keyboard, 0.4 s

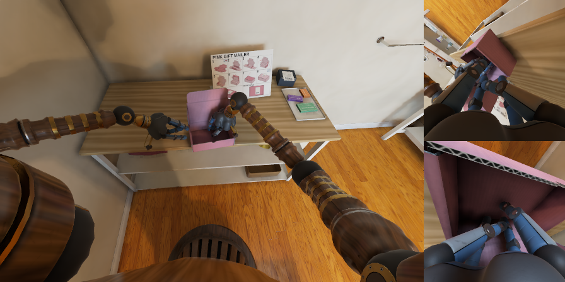R 25 779 620, -35 93 12, -89 -37 26, 0, tips 0 28 160, 27 4 188, -1 36 190, -30 3 189. L -167 688 536, 67 70 25, -68 71 -18, 0, tips 0 -29 159, 32 -6 190, -1 -38 190, -32 -4 190. Base. Head 8 55. Camera 1609, 0 82 57, 100 0 0

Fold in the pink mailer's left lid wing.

R> index 3 1 1 middle 0 -2 -1 ring -1 0 0 L> d22 r13 w22 i6 q1 l4 thumb 0 -1 0
